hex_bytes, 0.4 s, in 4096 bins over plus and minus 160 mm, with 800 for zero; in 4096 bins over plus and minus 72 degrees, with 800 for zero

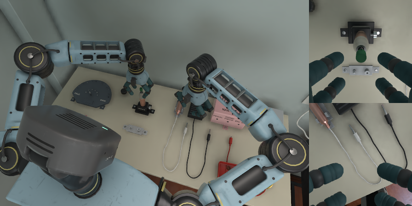R 127 686 433, 0 100 0, 67 0 -74, 33, tips 19 -24 110, 19 24 109, -19 23 109, -19 -24 109. L -80 727 552, 0 100 1, 95 0 -31, 39, tips 18 28 131, 19 -28 131, -19 -28 131, -19 28 131. Base. Camera 901, -2 83 56, 100 2 0

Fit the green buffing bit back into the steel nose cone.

800800800800800800B5B8008008008008008008008008008008008007185E952D800800800A56800800800800800800800800800800800800800800800
